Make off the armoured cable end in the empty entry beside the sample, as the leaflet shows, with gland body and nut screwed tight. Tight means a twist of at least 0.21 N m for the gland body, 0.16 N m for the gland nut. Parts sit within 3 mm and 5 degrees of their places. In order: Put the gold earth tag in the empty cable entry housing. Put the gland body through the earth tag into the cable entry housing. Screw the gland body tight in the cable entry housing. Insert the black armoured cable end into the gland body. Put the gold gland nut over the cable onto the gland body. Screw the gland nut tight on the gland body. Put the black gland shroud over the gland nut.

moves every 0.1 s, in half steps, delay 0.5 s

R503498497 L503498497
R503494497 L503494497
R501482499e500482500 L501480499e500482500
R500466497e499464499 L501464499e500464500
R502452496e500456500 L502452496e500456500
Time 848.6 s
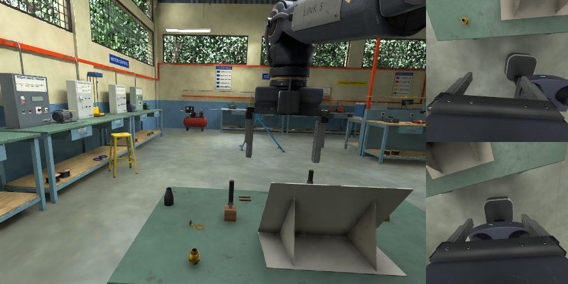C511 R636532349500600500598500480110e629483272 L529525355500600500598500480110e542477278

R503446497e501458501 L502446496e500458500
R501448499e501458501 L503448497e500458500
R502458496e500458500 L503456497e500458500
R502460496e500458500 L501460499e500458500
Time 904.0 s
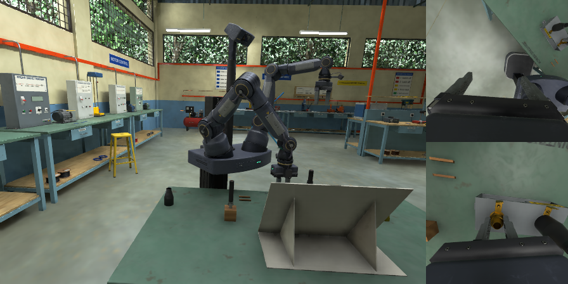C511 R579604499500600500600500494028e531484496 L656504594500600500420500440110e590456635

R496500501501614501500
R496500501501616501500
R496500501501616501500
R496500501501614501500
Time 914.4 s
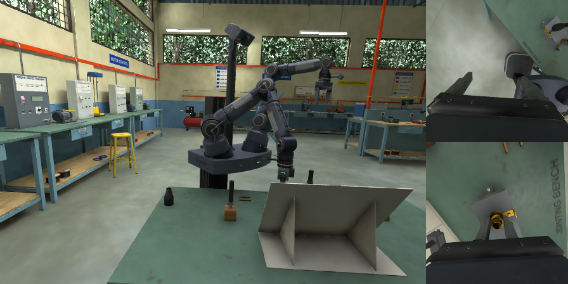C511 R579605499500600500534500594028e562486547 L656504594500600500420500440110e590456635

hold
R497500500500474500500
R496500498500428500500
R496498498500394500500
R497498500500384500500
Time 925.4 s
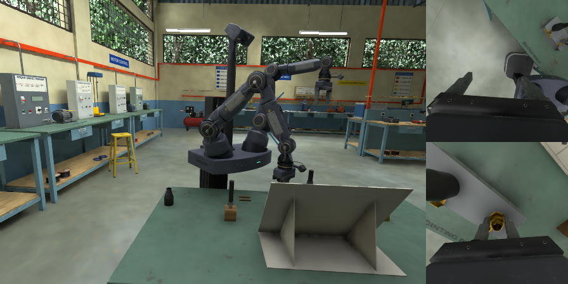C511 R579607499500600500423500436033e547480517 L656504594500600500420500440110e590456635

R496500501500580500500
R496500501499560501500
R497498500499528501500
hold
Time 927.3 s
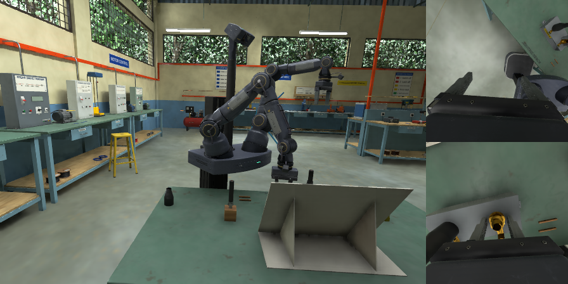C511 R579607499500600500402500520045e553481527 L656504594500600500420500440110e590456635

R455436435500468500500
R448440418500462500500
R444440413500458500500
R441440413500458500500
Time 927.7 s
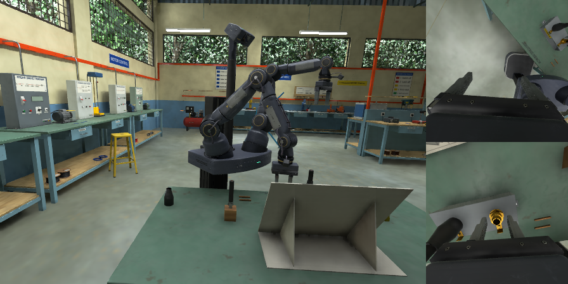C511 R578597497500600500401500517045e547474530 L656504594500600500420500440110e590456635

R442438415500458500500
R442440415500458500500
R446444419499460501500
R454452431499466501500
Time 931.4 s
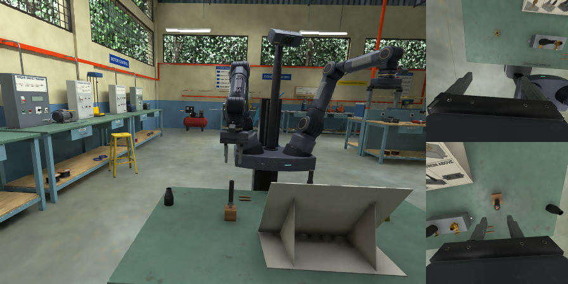C511 R518564478500600500401500511045e527465545 L690504518500600500400500506110e666456592

R499512501
R500530500
R500550500
R500560500
R501552501
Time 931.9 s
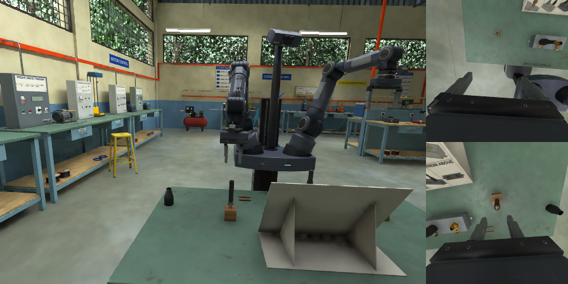C511 R518564478500600500401500511045e527465545 L691504518500600500400500506110e666456592

R501534501
R499518501
hold
hold
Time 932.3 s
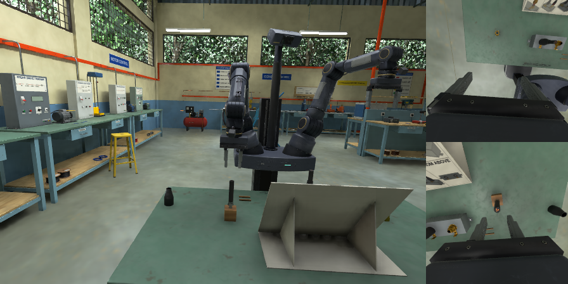C511 R518572478500600501401500511045e528469540 L691504518500600500400500506110e666456592

hold
hold
R500512500
R499524499
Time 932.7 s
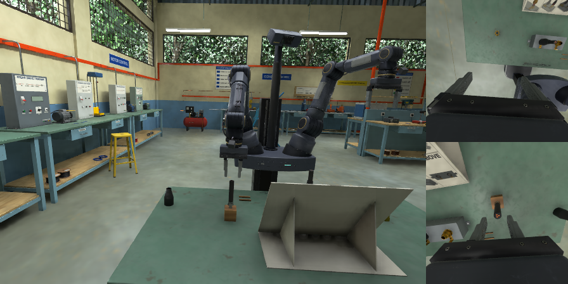C511 R518579477500600501401500511045e527471537 L691504518500600500400500506110e666456592

R497534500
R499538501
R500542503
R500542503
R500536503
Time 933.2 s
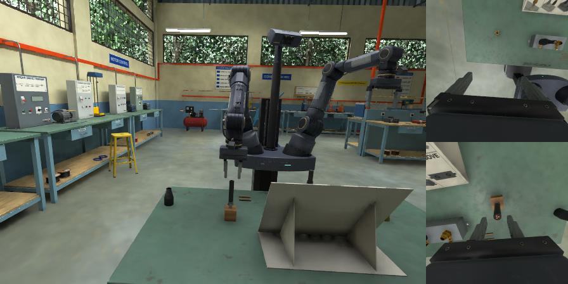C511 R518582477500600500401500511045e527472536 L691504518500600500400500506110e666456592

R500528503
R499516501
hold
hold
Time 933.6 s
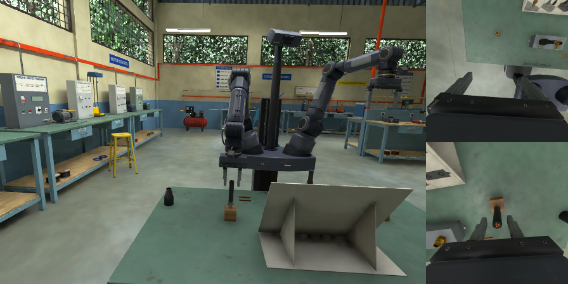C511 R518591477500600501401500511045e527476531 L691504518500600500400500506110e666456592

R500498503
hold
hold
R500498503499500501460
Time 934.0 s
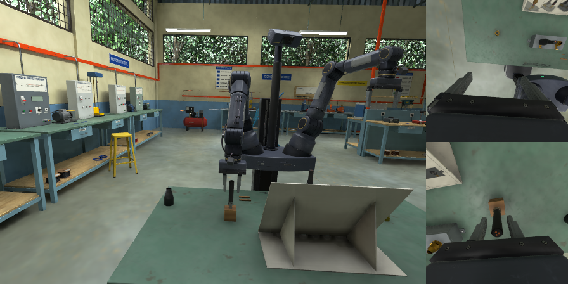C511 R518595477500600500401500511045e527478529 L691504518500600500400500506110e666456592

R500498503499500501460
R499500501500500500460
R499500501500500500460
R499498501500500500473
hold
R499494501
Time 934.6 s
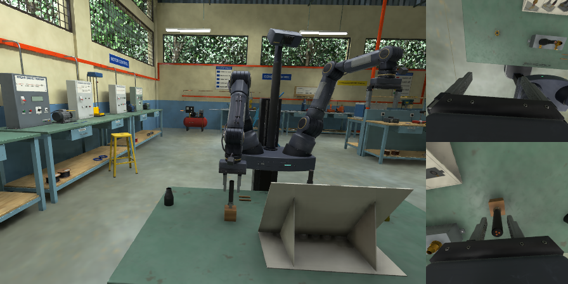C511 R518595477500600500401500511041e527478529 L691504518500600500400500506110e666456592

R500484503
R500468503
R500452503
R500444500
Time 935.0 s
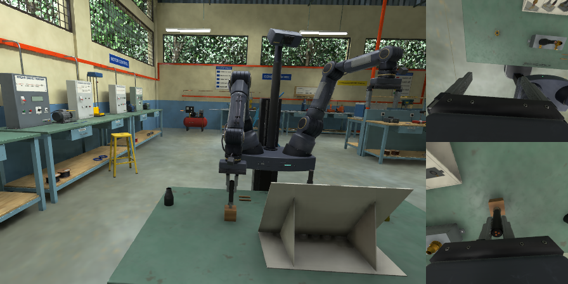C511 R518595477500600500401500511019e527478529 L691504518500600500400500506110e666456592

R500442500
R500450503
R500464503
R499478501
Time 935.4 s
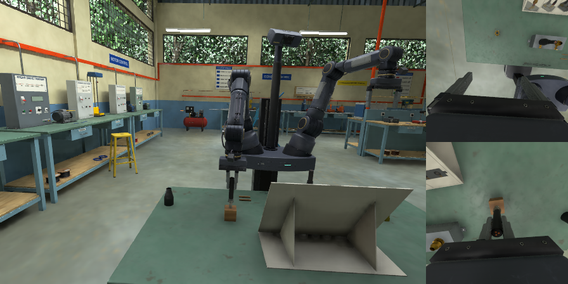C511 R518588477500600500401500511019e527475533 L691504518500600500400500506110e666456592

hold
hold
hold
R511494506
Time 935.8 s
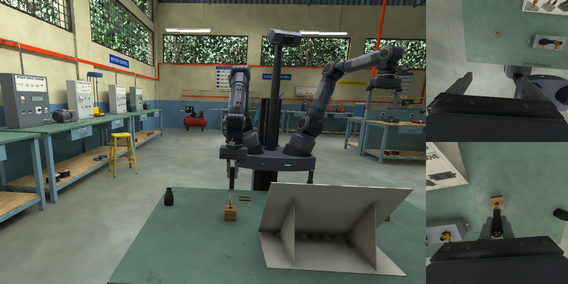C511 R518578477500600500401500511019e527470538 L691504518500600500400500506110e666456592

R526490511
R546482518
R560476524
R579470531
R593468535
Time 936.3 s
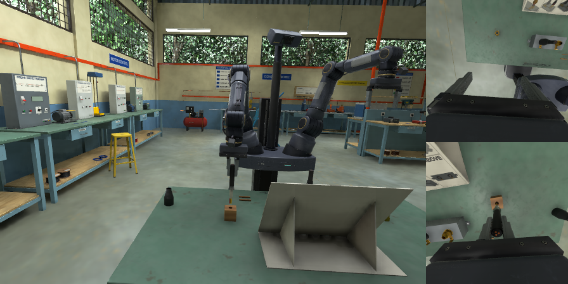C511 R518577477500600500401500511019e528470538 L690504518500600500400500506110e666456592

R600464537
R601464538e541478536
R601464538e541480536
R601464538e536484535
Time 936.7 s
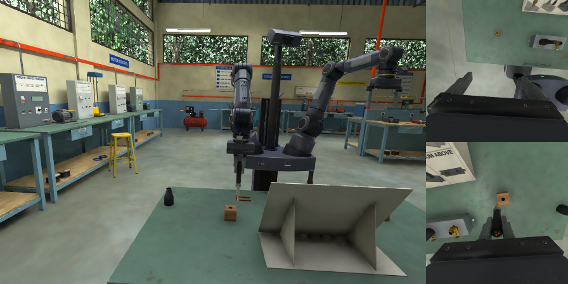C511 R529573481500600500401500511019e533465544 L691504518500600500400500506110e666456592

R600466539e534488532
R597468539e534490529
R583476533
R565488525
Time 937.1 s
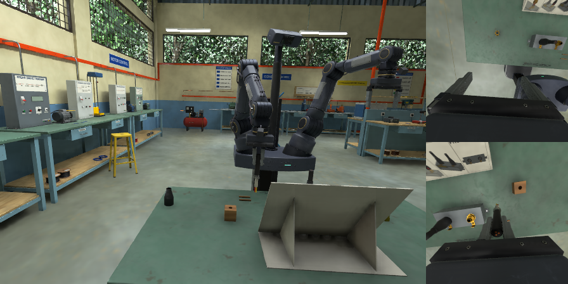C511 R551566489499600500401499511019e541460552 L691504518500600500400500506110e666456592

R535506515
R510520505
R499516501
R497504503
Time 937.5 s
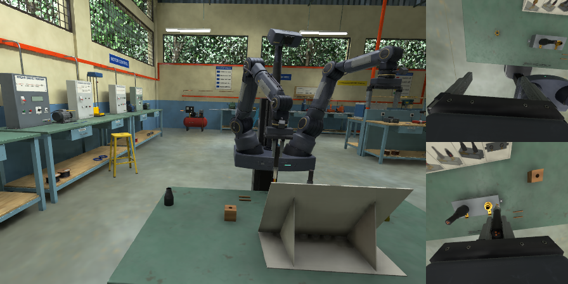C511 R573559497500600500401500511019e549458558 L691504518500600500400500506110e666456592

hold
hold
hold
hold
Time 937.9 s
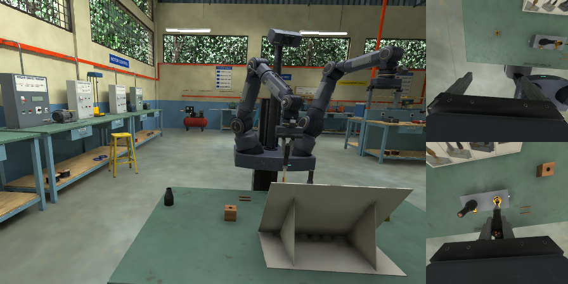C511 R580561499500600500401500511019e552459558 L691504518500600500400500506110e666456592

R496512501
R494526500
R496534501
R497536500
R497536503
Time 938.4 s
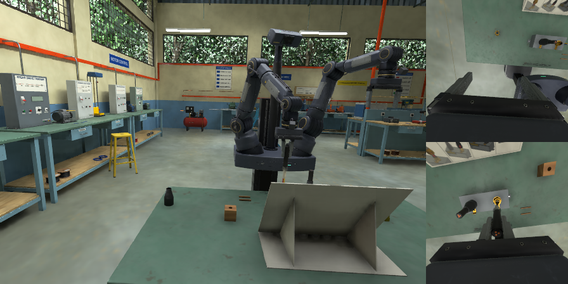C511 R580561499500600500401500511019e552459558 L691504518500600500400500506110e666456592

R498538504
R500544503
R499548501
R497544503
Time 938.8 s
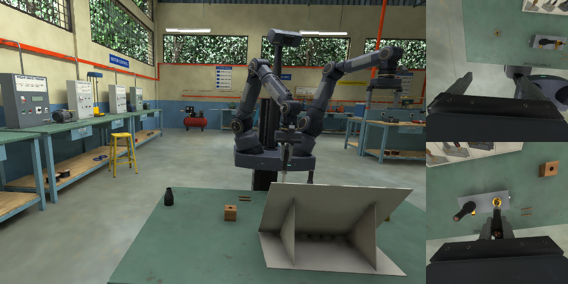C511 R579567499500600500401500511019e554461554 L691504518500600500400500506110e666456592

R497538503
R499528501
R499520501
R499514501
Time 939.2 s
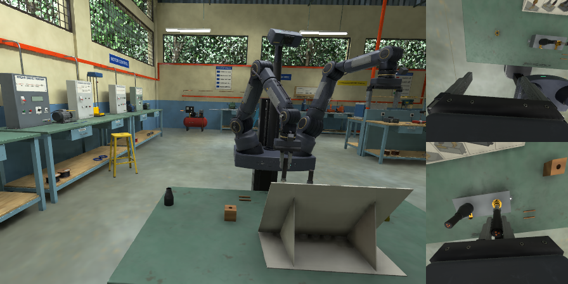C511 R579577499500600500401500511019e557464549 L691504518500600500400500506110e666456592

R499514501
hold
hold
R497502503499500499521
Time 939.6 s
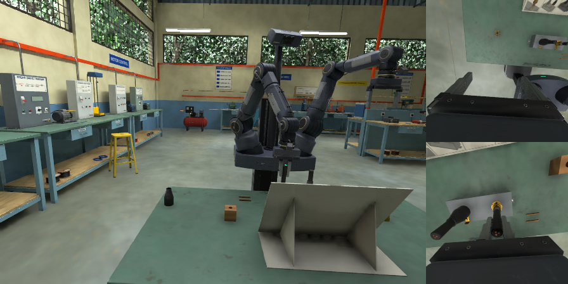C511 R579585499500600500401500511019e559467545 L691504518500600500400500506110e666456592

hold
R499502501500500500500
hold
hold
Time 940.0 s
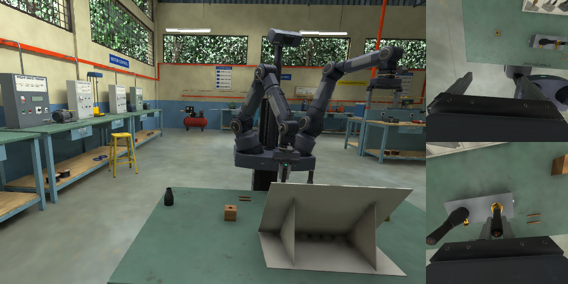C511 R579587499500600500401500511019e559468544 L691504518500600500400500506110e666456592

R498498504
hold
hold
hold
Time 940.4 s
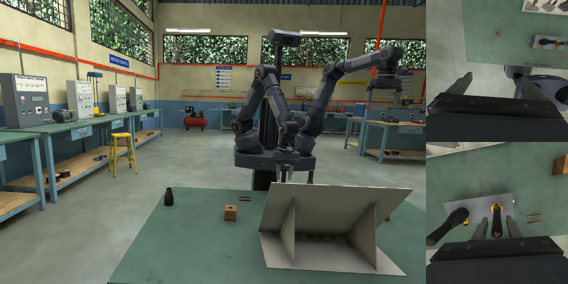C511 R579588499500600500401500511040e559468544 L691504518500600500400500506110e666456592

R499484501 L499512499501498499460
R499468501 L497528494503496500460
R496446501 L498548489506492500460
R489430502500502500510 L498566483510488499500
R466426504500506500500 L500586476513484499460
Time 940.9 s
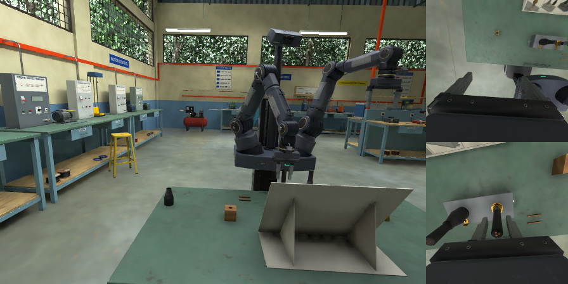C511 R579587499500600500401500511040e559468544 L691504518500600500400500506110e666456592

R437434505500510500500 L500602473513482499470
R409448506500514500500 L499608472513482502500
R389458508500518500500 L499610469513482502500
R379470509500520500500 L499610469514480501500
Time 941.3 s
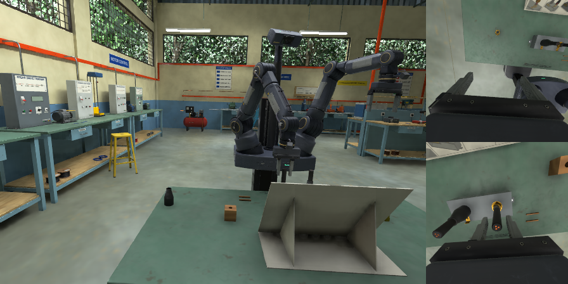C511 R579579499500600500401500511040e555463550 L691512516500600504400500501092e667456587

R379484509501520501500e450492526 L499610469514480501500
R379502509501520501500e460498512 L498612467514480504500
R382520509500520500500e463502498 L499610466512482505500
R379534509500520500500 L499612466512482505500
